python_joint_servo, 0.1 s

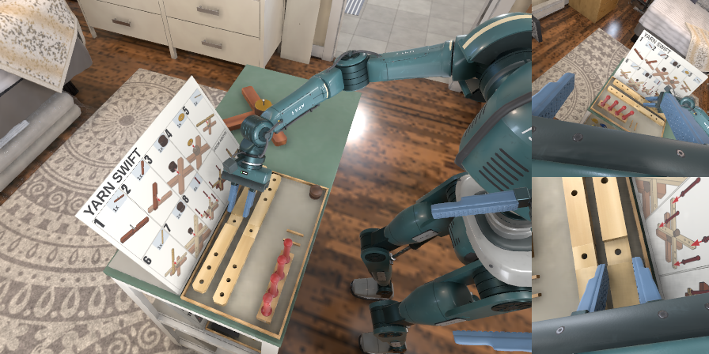R joints 66 19 -78 63 -91 53 -37, 596 -10 40, 18 56 -81, 95 -32 0, 31. L joints 40 90 22 141 -85 87 62, 336 299 462, 86 -9 -50, 1 -98 21, 110. Torso joints 444. Base. Camera 523 433 777, 1 -60 -80, -100 -5 2
right.servo_j([1.154, 0.336, -1.357, 1.093, -1.581, 0.920, -0.653])
right.gripper.move(0.031)
left.servo_j([0.700, 1.577, 0.376, 2.464, -1.488, 1.511, 1.080])
left.gripper.move(0.110)
torso.move(0.444)
base.move(0.000, 0.000, 0.000)

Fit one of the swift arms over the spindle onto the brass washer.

right.servo_j([1.154, 0.500, -1.345, 1.282, -1.579, 0.935, -0.589])
right.gripper.move(0.000)
